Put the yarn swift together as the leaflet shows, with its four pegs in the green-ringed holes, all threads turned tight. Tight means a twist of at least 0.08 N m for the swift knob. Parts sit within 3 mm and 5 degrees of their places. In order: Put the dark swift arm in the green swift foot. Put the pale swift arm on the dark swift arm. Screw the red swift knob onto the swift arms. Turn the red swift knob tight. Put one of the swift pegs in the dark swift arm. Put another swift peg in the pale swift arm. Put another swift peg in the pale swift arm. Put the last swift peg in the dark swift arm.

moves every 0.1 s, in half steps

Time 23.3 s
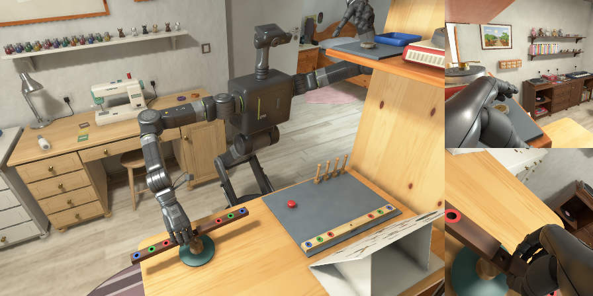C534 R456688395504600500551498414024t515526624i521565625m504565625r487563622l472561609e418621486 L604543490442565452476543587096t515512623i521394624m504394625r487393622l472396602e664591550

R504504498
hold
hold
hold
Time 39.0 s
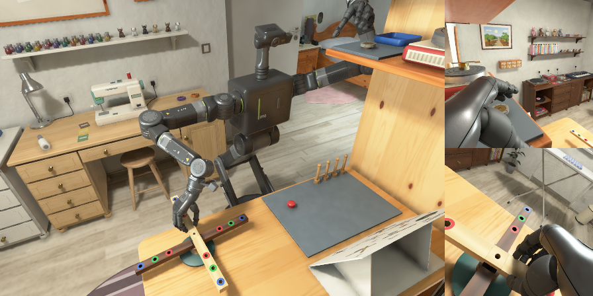C534 R458687405509598482417498444024t515525624i520565625m504564625r487562622l473561610e420620481 L604543490442565452476543587096t515512623i521394624m504394625r487393622l472396602e664591550

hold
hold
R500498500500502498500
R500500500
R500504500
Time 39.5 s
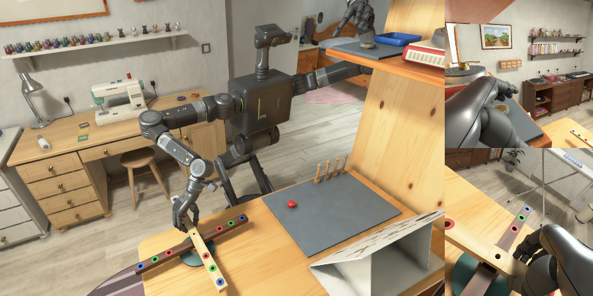C534 R458687405510598482417499445024t515525624i520565625m504564625r487562622l473561610e420620481 L604543490442565452476543587096t515512623i521394624m504394625r487393622l472396602e664591550

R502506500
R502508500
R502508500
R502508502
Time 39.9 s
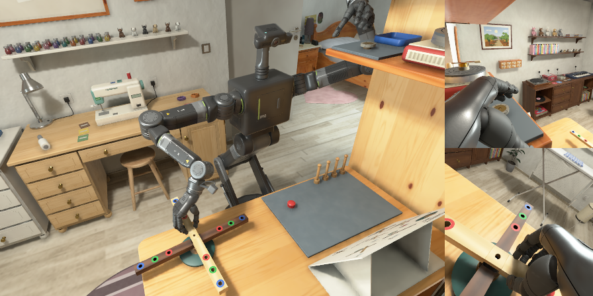C534 R457690405510598483417499445024t515525624i520565625m504564625r487562622l473561610e420620480 L604543490442565452476543587096t515512623i521394624m504394625r487393622l472396602e664591550

R502506502
R502506500
R502508500
R502508500
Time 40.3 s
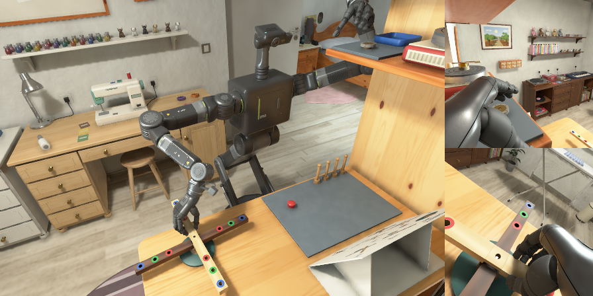C534 R458692405510598482417499445024t514526624i520565625m504564625r487563622l473561610e420620480 L604543490442565452476543587096t515512623i521394624m504394625r487393622l472396602e664591550

R502508502
R502508502
R502508502
R502508502
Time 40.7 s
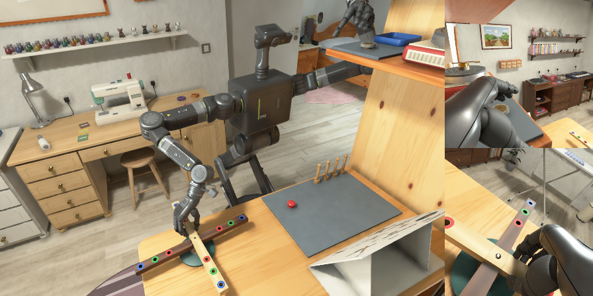C534 R458694405510598482417499445024t514526624i520565625m504564625r487563622l473561610e421620479 L604543490442565452476543587096t515512623i521394624m504394625r487393622l472396602e664591550

R502510500
R502496500t500530490
hold
hold
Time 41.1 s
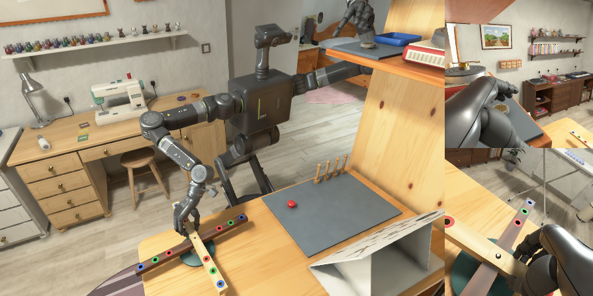C534 R458694405510598482417499445024t514525624i520565625m504564626r487562622l473561610e421620479 L604543490442565452476543587096t515512623i521394624m504394625r487393622l472396602e664591550

hold
hold
hold
R502498500500498500500
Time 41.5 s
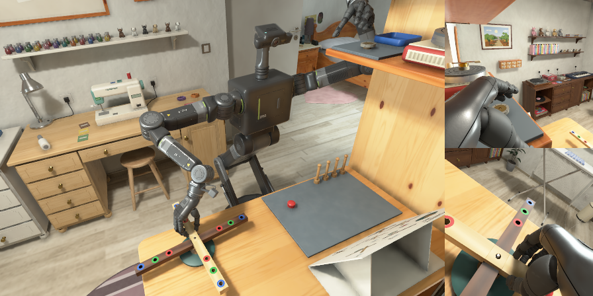C534 R458694405510598482417499445024t514525625i520565625m504564626r487562622l473561610e421620479 L604543490442565452476543587096t515512623i521394624m504394625r487393622l472396602e664591550

R502498500500496500500
R502498502500500500500
R502498502500506500500
hold
